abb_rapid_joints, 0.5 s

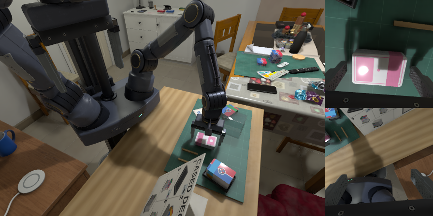R joints -21 17 10 57 -22 115 24, 414 -166 488, 0 0 -100, 0 -100 0, 110. L joints 4 46 8 97 -38 45 -34, 491 183 35, -1 0 -100, -91 -42 1, 110. Torso joints 532. Base. Camera 725 -254 647, -57 48 -67, 67 74 -5
T_ROB_R: MoveAbsJ [-21.2,17.0,10.4,57.3,-22.2,115.1,23.6], vmax, fine, tool0;
T_ROB_R: g_MoveTo 110.0;
T_ROB_L: MoveAbsJ [4.1,45.8,8.5,97.1,-38.1,45.3,-34.1], vmax, fine, tool0;
T_ROB_L: g_MoveTo 110.0;
Set_torso [532.4];
Set_base [0.0,0.0,0.0];

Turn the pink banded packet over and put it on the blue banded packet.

T_ROB_L: MoveAbsJ [4.1,46.3,8.0,97.5,-38.8,43.8,-33.6], vmax, fine, tool0;
T_ROB_L: g_MoveTo 74.0;
Set_base [0.4,-0.2,0.0];
